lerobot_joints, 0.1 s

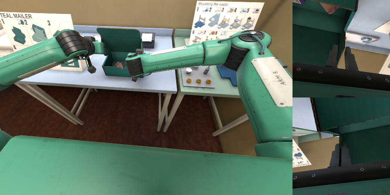R joints 94 7 -104 100 -157 88 105, 674 78 112, 93 -2 -37, 3 100 2, 2. L joints 77 63 -70 125 -139 74 66, 632 289 157, 81 1 -58, -2 100 -2, 17. Torso joints 557. Base. Camera 127 8 477, 57 5 -82, 8 -100 0
{"right_j1.pos": 94.0, "right_j2.pos": 7.0, "right_j3.pos": -103.9, "right_j4.pos": 99.6, "right_j5.pos": -156.5, "right_j6.pos": 87.7, "right_j7.pos": 105.0, "right_grip.pos": 2, "left_j1.pos": 76.8, "left_j2.pos": 62.7, "left_j3.pos": -70.5, "left_j4.pos": 125.2, "left_j5.pos": -139.2, "left_j6.pos": 73.9, "left_j7.pos": 66.2, "left_grip.pos": 16, "t1.pos": 556.7, "forward.pos": 0.0, "left.pos": 0.0, "turn_left.pos": 0.0}

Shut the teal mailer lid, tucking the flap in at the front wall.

{"right_j1.pos": 94.0, "right_j2.pos": 6.9, "right_j3.pos": -104.0, "right_j4.pos": 99.5, "right_j5.pos": -156.7, "right_j6.pos": 87.8, "right_j7.pos": 105.1, "right_grip.pos": 0, "left_j1.pos": 83.1, "left_j2.pos": 63.3, "left_j3.pos": -68.1, "left_j4.pos": 127.6, "left_j5.pos": -127.7, "left_j6.pos": 81.1, "left_j7.pos": 56.8, "left_grip.pos": 24, "t1.pos": 556.7, "forward.pos": 0.0, "left.pos": -0.1, "turn_left.pos": 0.0}
